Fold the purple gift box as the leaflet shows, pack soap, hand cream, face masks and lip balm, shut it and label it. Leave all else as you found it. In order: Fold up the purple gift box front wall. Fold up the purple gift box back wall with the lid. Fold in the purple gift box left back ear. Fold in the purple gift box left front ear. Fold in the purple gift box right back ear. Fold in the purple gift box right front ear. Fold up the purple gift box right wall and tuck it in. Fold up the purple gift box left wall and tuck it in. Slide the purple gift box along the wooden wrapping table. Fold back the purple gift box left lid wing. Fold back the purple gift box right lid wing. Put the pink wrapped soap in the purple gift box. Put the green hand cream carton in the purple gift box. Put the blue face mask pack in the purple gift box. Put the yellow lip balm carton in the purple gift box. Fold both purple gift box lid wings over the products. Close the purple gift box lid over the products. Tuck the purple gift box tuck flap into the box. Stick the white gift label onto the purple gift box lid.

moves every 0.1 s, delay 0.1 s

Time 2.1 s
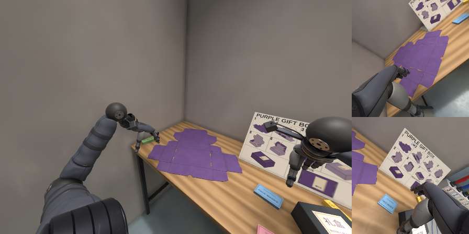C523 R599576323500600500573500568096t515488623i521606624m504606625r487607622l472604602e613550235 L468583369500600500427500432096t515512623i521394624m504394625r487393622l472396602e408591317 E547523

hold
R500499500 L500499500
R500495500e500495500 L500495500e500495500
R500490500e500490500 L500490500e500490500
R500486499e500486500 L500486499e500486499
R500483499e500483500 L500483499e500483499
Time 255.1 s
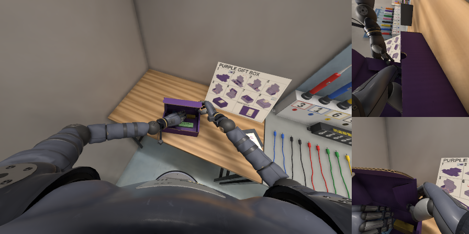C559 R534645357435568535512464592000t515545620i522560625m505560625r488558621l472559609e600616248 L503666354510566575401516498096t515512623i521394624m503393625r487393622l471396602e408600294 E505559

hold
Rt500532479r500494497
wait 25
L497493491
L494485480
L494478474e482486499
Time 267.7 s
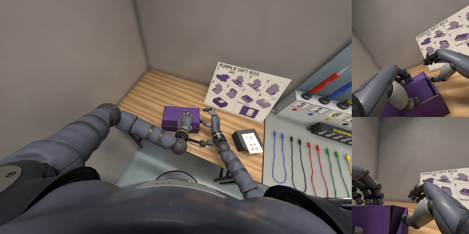C559 R544651350445540573534431564047t515516624i521578625m504578626r488579621l472581610e583625228 L523649336525585546493549413046t514483625i521423625m504422626r487423622l473425609e437593313 E505559

L499506493492500500500t500502500i500499500m500500499r500499500l500499500
L499508491495500500500t500504500i500497500m500499499r500497500l500497500e501501500
Rt496486500 L499510492498500500500t500505500i500495500m500498499r500496500l500495500
L500512493501500500500t500507500i500494500m500496500r500494500l500491500
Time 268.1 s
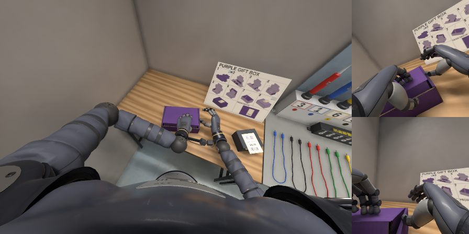C559 R544651349445540573534431564047t515516624i521578625m504578626r488579621l472581610e583624228 L523652333524590536492539408051t514486625i521421625m504418626r487420622l473424609e436592313 E505559

L500514493503500500500t500505500r500495500l500492500
Rt496485500 L499515493504500500500m500499500l500494500
L499512495503500500500t501500500i500499500r500499500l500497500
Lm500503499r500501500
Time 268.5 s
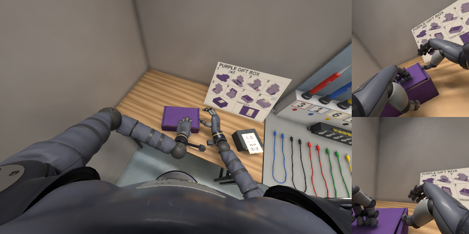C559 R544650349445540573534431564047t515516625i521578625m504578626r488579621l472581610e583624228 L523658330524588540492543410062t514491625i521417625m504412626r487414622l473414609e437596310 E505559

L500496501t501499500i500501500m500501500r500503500l500502500
Rt496485499 L500486501t501494500i500504500m500502500l500502500e498492506
L500478502t501490499i500506500m500502500e497488508
L500475502t501488499i500506500m500503500e496489507
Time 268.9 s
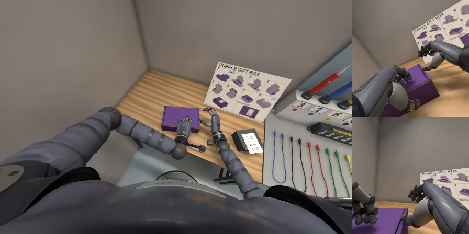C559 R544651349445540573534431564048t515516625i521578625m504578626r488579621l472581610e583625228 L523655329524588541492544410056t515488625i521419625m504414625r487417622l473415609e437596310 E505559

L500481502t499502500i500499500m500501500e497492505
L500492501t499507500i500496500m500502500
hold
hold
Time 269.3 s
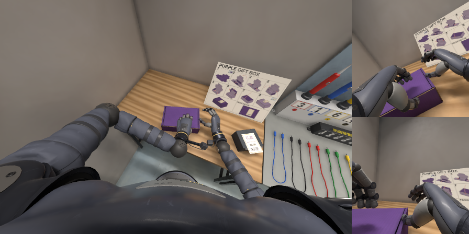C559 R544651349445540573534431564047t515516625i521578625m504578626r488579621l472581610e583624228 L523648330524588541492544410054t515486624i521419625m504417625r487417622l473415609e436593313 E505559

hold
R505486497
R513468493499501498500
R522470482502503495500t500498499
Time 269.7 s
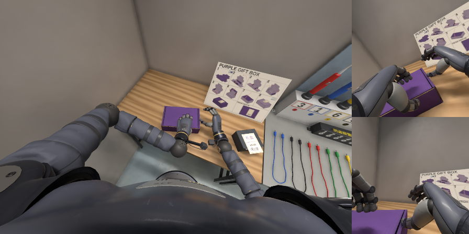C559 R546646348445541573534431564059t512504624i521578625m504578626r488579621l472581610e584624226 L523649330524588541492544410056t515488624i521418625m504417625r487417622l473415609e436593312 E505559

R528485469503504492500t503503500i500497500m500497500r500497500l500497500 L500499499
R531495461504505489500t503513500
R532499460504506488500t502507500m500498499
R532501460504507489500t502520499i500490499m500495499
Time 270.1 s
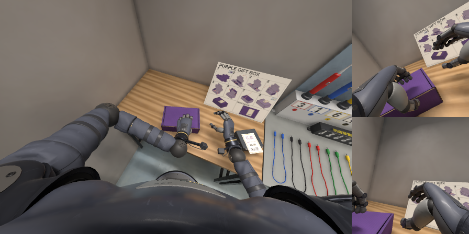C559 R559640335456545578528425559051t514510624i521576625m504576626r488577621l472578610e588619211 L523648330524588541492544410056t515488624i521418625m504417625r487417622l473415609e436593312 E505559

R532501460504507489500t501506500i500497500m500497500r500497500l500497500
R532501459504506489500t500505500
R533501459504506488500t500502500i500501500m500499500
R533502459503506488500t500507499i500497499m500498499
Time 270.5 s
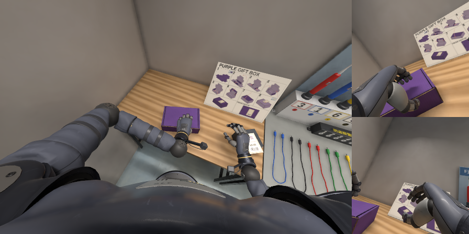C559 R574641317472546584520417552037t515520624i521572625m504573625r488574621l472575610e589610194 L523648330524588541492544410056t515488624i521418625m504417625r487417622l473415609e436593312 E505559

R532502460503506489500t500502500i500499500m500499500r500497500l501497500
R532502460504507489500t501511498i500494499m500496499
R532502460504507489500t500502501i500497501m500496501r500496500l500496500
R532502460504506489500t500508499i500497500m500498500r500496500l500497500
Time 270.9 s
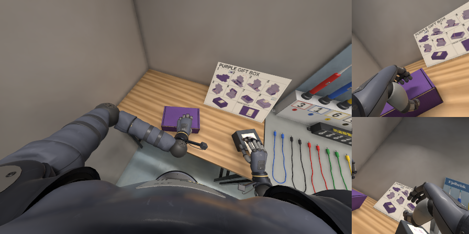C559 R589641299489545588510412546025t516528623i521568624m504569625r488571621l473573610e587601181 L523648330524588541492544410056t515488624i521418625m504417625r487417622l473415609e436593312 E505559

R533502460504506488500t499497502i500501501m500499501r500498500
R533502460503507488500t500507498i500495499m500497499r500499500
R530502463503506489500t500496501i500501500m500499500
R518501478502504494500
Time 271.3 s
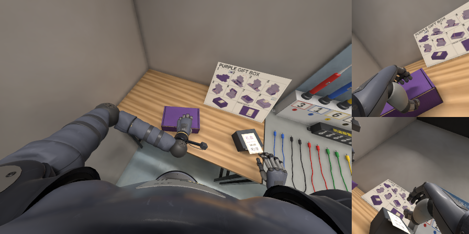C559 R605642281505541591497409541019t515531623i521565625m504566625r488568621l473570610e585593173 L523648330524588541492544410056t515488624i521418625m504417625r487417622l473415609e436593312 E505559

R506500493
hold
R499500501500500500500
hold
